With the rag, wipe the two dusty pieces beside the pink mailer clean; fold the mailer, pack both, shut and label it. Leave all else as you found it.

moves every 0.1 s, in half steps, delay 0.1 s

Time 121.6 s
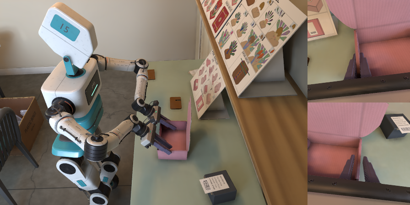C539 R506774495569572492488500401028e432700435 L516789550576564493491500400009e467728628

R528448589522496523500
R530468600524494522492
R530488604524494520500
R533504606524494520495
R533512606524494520500e542518566
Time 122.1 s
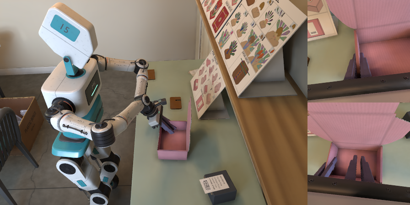C539 R510762516554584507490515402012e441694447 L516789550576564493491500400009e467729628

R532514604524496520497e538522568
R535528595524496520500e534536567
R537550585524494520500
R528558554517496513500
R514550520
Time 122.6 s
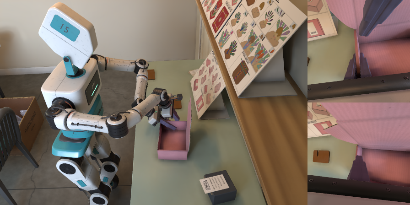C539 R519767544535589529489535407000e452703467 L516789550576564493491500400009e467729628

R506542499502500500500
R504546497
R503550495
L498526500
hold
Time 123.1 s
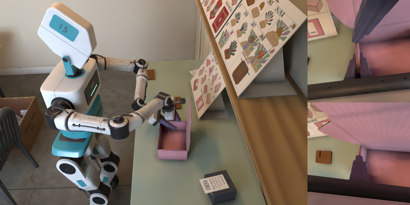C539 R521774550532588536489541410000e452708469 L516789550576564493491499400009e467729628

hold
R503556493 L498518500502500500508
R503560493 L498512500
R503562493 L498510500
hold
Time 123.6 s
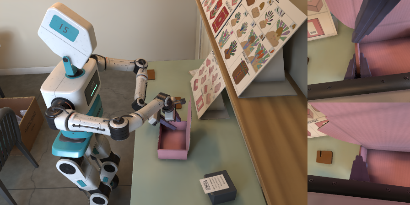C539 R521774550532587537489542410000e452708468 L516789550576564492491499400009e467729629

L500510500504498501508
hold
hold
hold
L500508500
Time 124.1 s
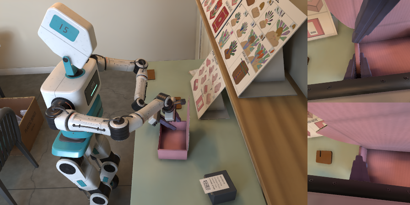C539 R521774550532587537489542410000e452709468 L516789550577564493491499400010e467729628

hold
hold
E502500
E517500
E544500
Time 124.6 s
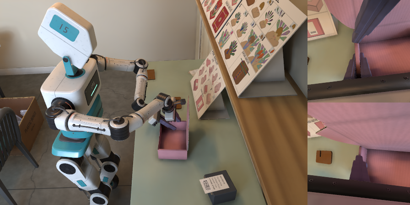C539 R521774550531587537489542410000e452709469 L516789550576564493491499400010e467729628

E576501
E607501
E630500
E643500
E645500
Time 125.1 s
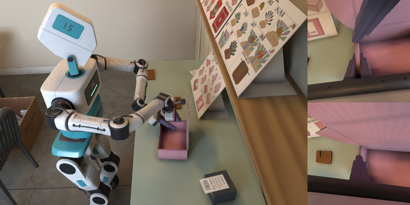C539 R521775550531587537489542410000e452709469 L516789550576564493491499400010e467729628

E635500
E616500
E587500
E553500
hold
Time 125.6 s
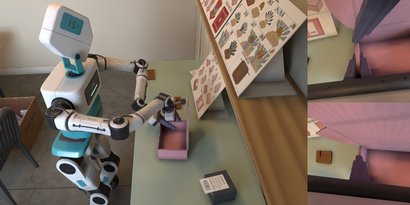C539 R521775550531587537489542410000e452709469 L516789550576564493491499400010e467729628

hold
hold
hold
hold
hold
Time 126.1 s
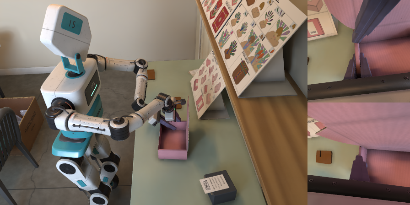C539 R521775550531587537489542410000e452709469 L516789550576564493491499400010e467729628

L500508500503500501520
hold
hold
hold
hold
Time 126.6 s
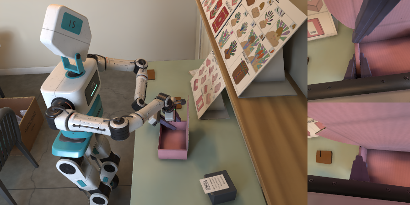C539 R521775550531587537489542410000e452709469 L516789550576564493491499400010e467729629

hold
hold
hold
hold
hold
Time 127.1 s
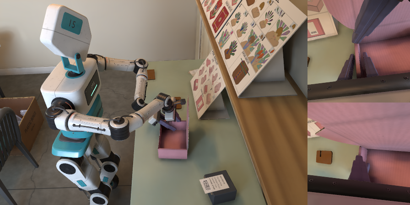C539 R521775550532587537489542410000e452709469 L516789551576564493491499400030e467729629

R501552490 L499506498
R501520490 L486474499502500508500
R501480486 L473436501504500519500
R499446462490502499500 L468414504504498523500
R492422426486502496500 L462412510501498522540e508442509
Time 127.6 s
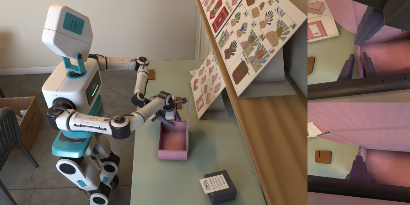C539 R522771548530589534488539409000e452707469 L512779551570571494492499400030e468725629

R479426411486502499500 L465444548498486520540e496462537
R466434411486502499500 L471484595493472516540e479488567
R454438416486500499500 L475502618489466513540e464498587
R445440416486500499500 L474504621489464513540
R440442415486502499500 L473504622490464515540
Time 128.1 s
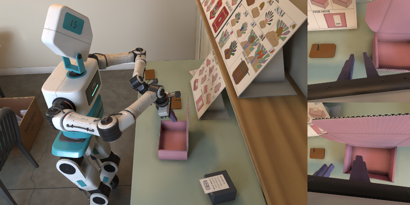C539 R514753527533591524488529405000e444694453 L505769568560580500509493401030e464717643

R438444416486502499500 L473504622490464515540
R436446419486500499500 L474504621491464512539
R431446420486500499500 L474504621491464512500
R427448420485502502500e438470452 L473502619490464515500e419478576
R424452424485502502500 L473502619490466515500
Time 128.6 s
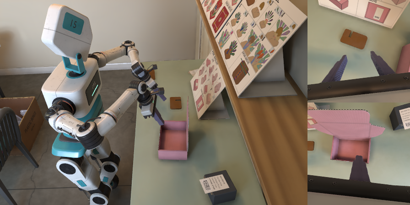C539 R497737504536593512488517402000e429685436 L498769601549587509543485411078e446715668

R419456427486502499500 L473502619489466513500
R415458429486502499500 L475502618489464513500
R414458430485502502500 L475500618489464513500
R418462434485502502500 L476500620491466512500
R446476457 L476500620491466512500
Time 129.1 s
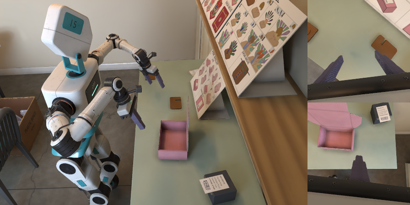C539 R472723483538593498486503401000e410681424 L490769638531594513574484435105e420709683

R479492484497500502500 L475500618488464511500
L477502617488464511500
R500502500498500501500 L477502617489466513500
L475500618491466512500e470498503
L475500618491466512500e479504503
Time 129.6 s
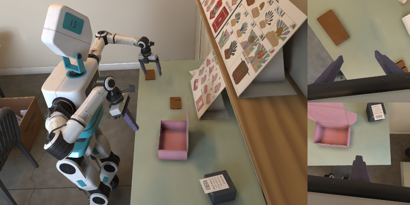C539 R468721479537593495486500401000e405682422 L483769671516598509593488465105e401704687

L475502618489466513500
L476508615489466513500
L479532597491464512500
L484556573493466511500
L492544542497480506500
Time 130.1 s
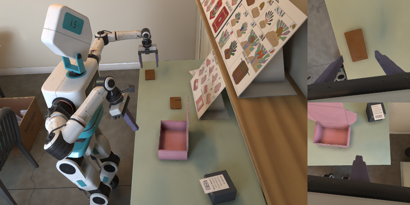C539 R468721479537593495486500401000e405682422 L477774700502600501600498499105e400705687

L499516514
hold
L500500500500500500500
hold
hold
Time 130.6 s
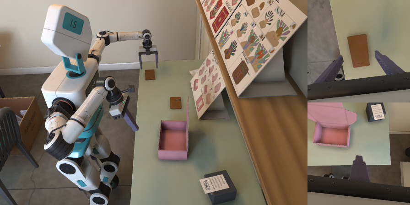C539 R468721479537593495486500401000e405682422 L476778704500600500600500505105e403705687

hold
hold
L499500498
R500498500 L499498498
hold
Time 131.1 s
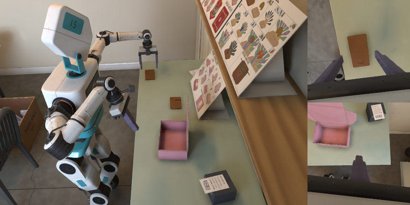C539 R468721479537593495486500401000e405682422 L476778704500600500600500505105e403705687

hold
hold
L501526497
L502550496
L502558496
L501556497
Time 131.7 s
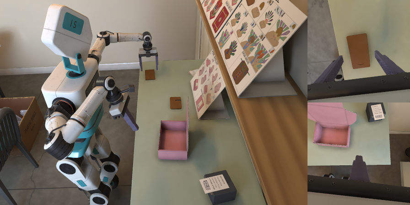C539 R468720479537593495486500401000e405682422 L476783703500600500600500505105e404706687

L500542500
L501524502502498499460
L500512500502498499460
L499504498500500500460
L500500500
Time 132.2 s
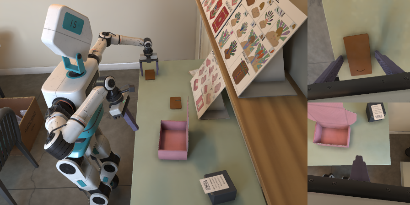C539 R468721479537593495486500401000e405682422 L476793703500600500600500505105e405706687

L500500500500500500467
hold
L501494502
L501462502
L500430500
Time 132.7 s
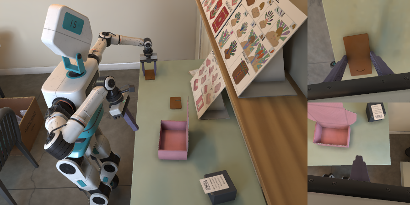C539 R468721479537593495486500401000e405682422 L476793703500600500600500505074e405706687

L499416498
L499422498
L500454500
L500486500
hold
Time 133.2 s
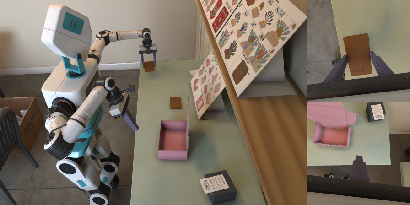C539 R468721479537593495486500401000e405682422 L476775703501600500600499505074e403705687

hold
hold
E498500
E485501
E459502
E427503
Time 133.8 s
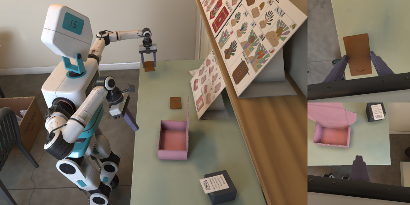C539 R468721479537593495486500401000e405682422 L476774703500600500600500505074e403705687

E397504
E372505
E357505
E352506
E358505
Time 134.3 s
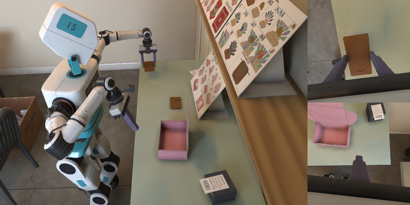C539 R468721479537593495486500401000e405682422 L476774703500600500600500505074e403705687

E375505
E401504
E434503
hold
hold
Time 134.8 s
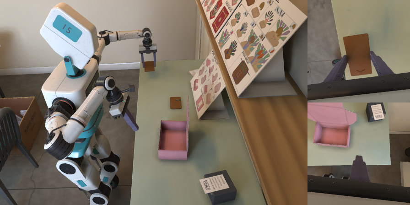C539 R468721479537593495486500401000e405682422 L476774703500600500600500505074e403705687

hold
hold
hold
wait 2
L506480464500524500500
L514462425500550500500
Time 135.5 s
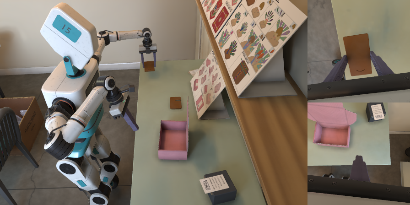C539 R468721479537593495486500401000e405682422 L476774702500600500600500503074e403705687

L517470404500556500500
L519488393498556500500
L518496389498556500500
L519496387498556500500
L519496387500556500500
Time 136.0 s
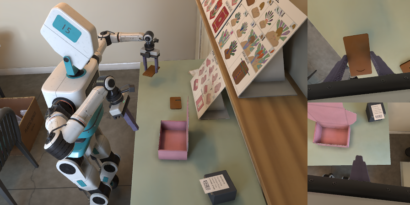C539 R468721479537593495486500401000e405682422 L481768677500600500589500455074e406705686

L517498387500556502500
L517498387498556500500
L518496389498556500500e563508481
L520496389498554500500e570504476
L520496389498554500500e576504466
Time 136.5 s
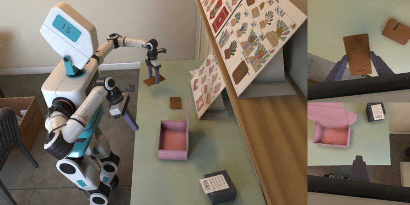C539 R468720479537593495486500401000e405681422 L486767645500600501553500415074e421709683

L519496387500556500500
L517496387500556500500
L518496389498556498500
L520496389498556498500
L520496389498554500500
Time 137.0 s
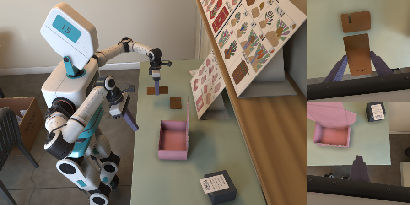C539 R468721479537593495486500401000e405682422 L491766611500600500495500400074e443711670

L519496387500554500500
L519496387500556498500e562494422
L518496389498556498500
L518496389498556500500
L518498389500556500500
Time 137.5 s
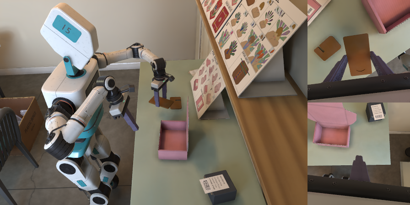C539 R468721479537593495486500401000e405682422 L496765583500600500449500414074e462711648

L520496389500554498500
L520494389498554498500
L520496389498556498500
L520498389498556498500
L519498387498556498500
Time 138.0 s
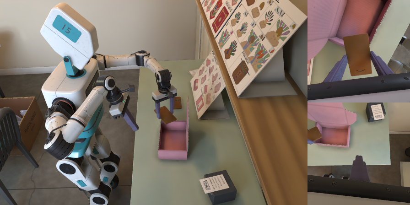C539 R468721479537593495486500401000e405682422 L501764551499600501412499453074e472709619

L522502390498556498500
L530520405499554496500
L533536427499550496500
L524528460498532498500
hold
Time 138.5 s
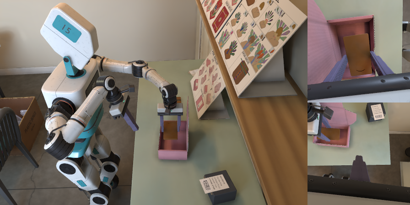C539 R468721479537593495486500401000e405682422 L508769524499600501400499504074e469707587

hold
hold
L500502500
hold
hold
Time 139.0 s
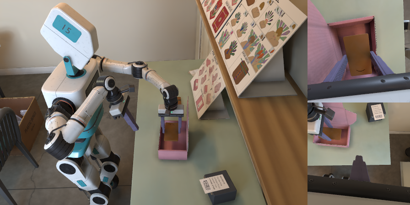C539 R468721479537593495486500401000e405682422 L509770522500600500400500509074e469708586

L500502500
hold
L500500500
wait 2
L500524502
L500550502
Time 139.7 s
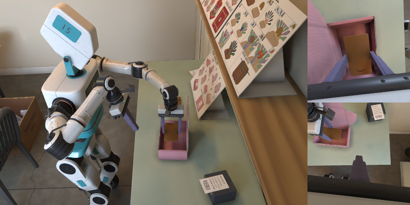C539 R468721479537593495486500401000e405682422 L509771522500600500400500509074e469708586

L500560502
L502556502
L500556500
L500556500
L500542500
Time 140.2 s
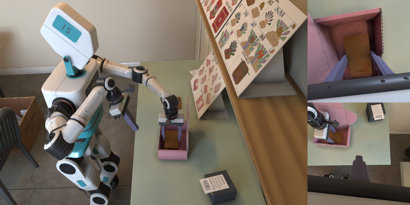C539 R468721479537593495486500401000e405682422 L509787523499600500400500509074e468716586

L500524500500500498515
L500510500
hold
L500500500
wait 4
L500498502
hold
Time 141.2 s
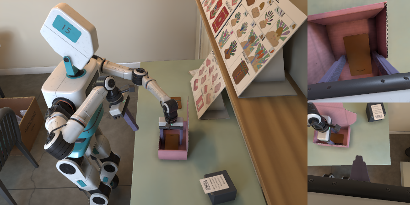C539 R468721479537593495486500401000e405682422 L509792523500600500400500509089e468719586

hold
hold
L500454500
L500408500
L500392498
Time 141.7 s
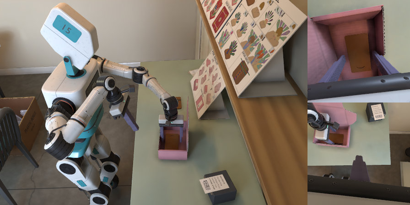C539 R468721479537593495486500401000e405682422 L509785523501600500400501509089e468717587

L497402505500500502515
L482442539
L468482577
L463502601500498500500
L464504611
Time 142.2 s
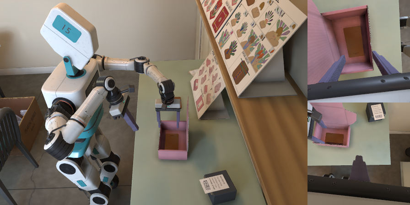C539 R468721479537593495486500401000e405682422 L505768534501600499400501509100e472708599

L472504613501498504500
L483504615501498504500
L494504616
L504504618502498502500
L513504618
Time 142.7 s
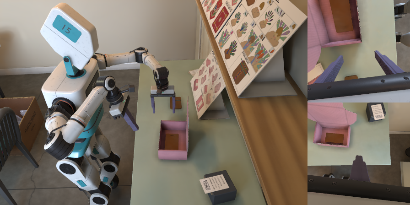C539 R468721479537593495486500401000e405682422 L500768566501600499400501507104e469710631

L516504615500498502500
L524502614500498502500
L535500611502498502500
L550502601502498502500
L564506592
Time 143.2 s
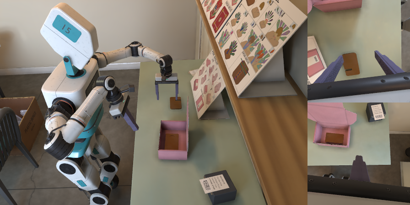C539 R468721479537593495486500401000e405682422 L507768597500600500400500505104e459710653

L562526576500498500500
L552556556502496500500
L532552532
L512522509
R500500500
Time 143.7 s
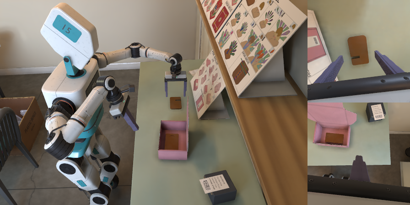C539 R468721479537593495486500401000e405682422 L520778613499600500400499503104e458713654

L500500498500500498500
L500500500
hold
L500518500
L500542502
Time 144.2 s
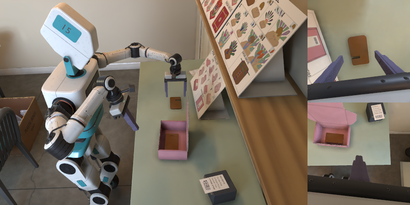C539 R468721479537593495486500401000e405682422 L520778613500600500400500503104e458713655

L500556502
L500558500500498500500
L500546500
L500530500500500500460
L500516500500500500460
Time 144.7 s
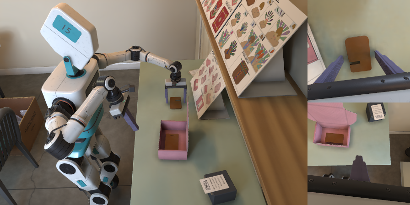C539 R468721479537593495486500401000e405682422 L520791613500600500400500502104e458719654

L500506500500500500460
L500500500500500498469
hold
L500498500500500500500
hold
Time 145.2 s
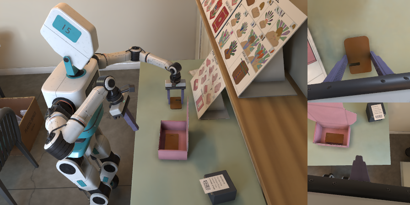C539 R468721479537593495486500401000e405682422 L520793613500600500400500502074e457719654

L502474500
L500438500
L500418500
L500416500
L500442500
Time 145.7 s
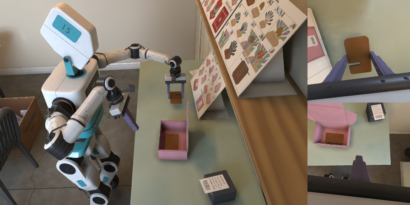C539 R468721479537593495486500401000e405682422 L520779613501600500400501503074e457715655

L500478500
hold
L500500500
hold
L497484476
L491464441500502500500
